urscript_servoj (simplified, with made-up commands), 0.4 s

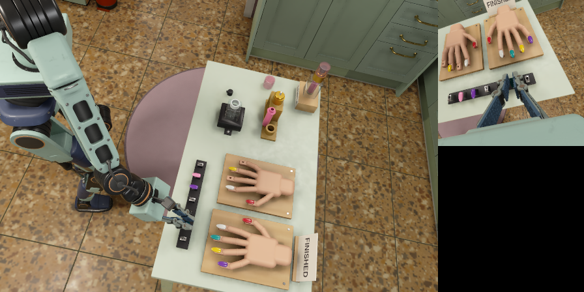R joints 68 46 3 101 -96 -26 -123, 404 -520 59, 60 -22 -77, -34 -94 0, 12. Torso joints 402. Camera 319 -789 1021, 20 45 -87, 98 -16 13
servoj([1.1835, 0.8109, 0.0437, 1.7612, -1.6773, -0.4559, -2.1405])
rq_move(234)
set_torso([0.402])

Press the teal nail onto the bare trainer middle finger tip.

servoj([1.1258, 0.7560, 0.0820, 1.8257, -1.6014, -0.3884, -2.1580])
rq_move(255)
